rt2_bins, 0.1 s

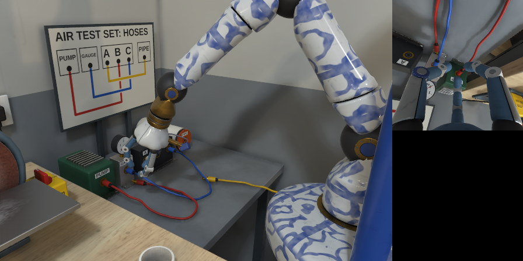R 467 352 108, 33 25 -91, -43 90 9, 29, tips 0 -22 147, 20 11 146, -19 11 147. Base. Camera -265 607 506, 80 -48 -36, -51 -86 1

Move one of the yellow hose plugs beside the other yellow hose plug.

0 127 107 128 126 122 131 204 128 128 128 128 128 128 128 128 128 128 128 128
